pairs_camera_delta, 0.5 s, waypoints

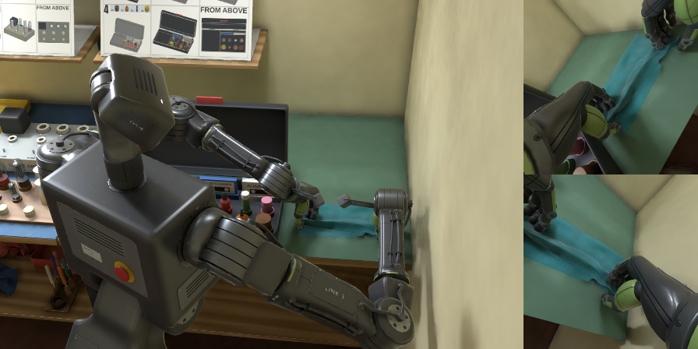R 294 144 1567, 4 77 64, 22 -63 74, 22, tips 15 28 124, 21 65 125, 4 65 125, -13 65 121, -28 67 109. L 113 115 1612, 4 78 63, -59 52 -62, 30, tips 15 -24 124, 21 -69 125, 4 -69 125, -13 -70 121, -28 -72 109. Base. Camera 1953, -4 -77 -63

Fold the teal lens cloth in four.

R: position x=-1 y=+4 z=-4 rotation rx=+0.0 ry=+0.0 rz=+0.1 grip=+8 thumb thumb_x=+0 thumb_y=-4 thumb_z=+0 index index_x=+0 index_y=+5 index_z=+0 middle middle_x=+0 middle_y=+4 middle_z=+0 ring ring_x=+0 ring_y=+5 ring_z=+0 little little_x=+0 little_y=+5 little_z=+0 | L: position x=-4 y=+4 z=-3 grip=+12 thumb thumb_x=+0 thumb_y=+7 thumb_z=+0 index index_x=+0 index_y=-7 index_z=+0 middle middle_x=+0 middle_y=-7 middle_z=+0 ring ring_x=+0 ring_y=-7 ring_z=+0 little little_x=+0 little_y=-6 little_z=+0 | base forward=+0 left=+0 turn_left=+0.0
